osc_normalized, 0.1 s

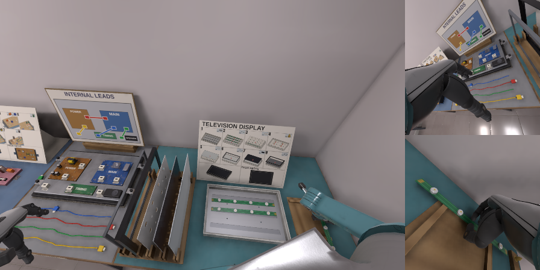R 152 -580 6, -3 -6 -100, -47 -88 7, 3, tips 18 33 106, 19 58 108, 6 43 70. L 375 347 246, 0 0 -100, -100 0 0, 96, tips 15 12 123, 21 -106 124, 4 -106 125. Base. Head -20 45. Camera 96 -28 751, 67 -25 -70, -35 -94 0

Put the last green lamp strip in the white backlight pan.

[0.000, 0.001, 0.004, 0.000, 0.000, 0.000, 1.00, 0.000, 0.000, 0.000, 0.000, 0.000, 0.000, 0.000, 0.000, 0.000, 0.000, 0.000, 0.000, 0.000, 0.000, 0.000, -1.00, 0.000, 0.000, 0.000, 0.000, 0.000, 0.000, 0.000, 0.000, 0.000, 0.000, 0.000, 0.000, 0.000, 0.000]
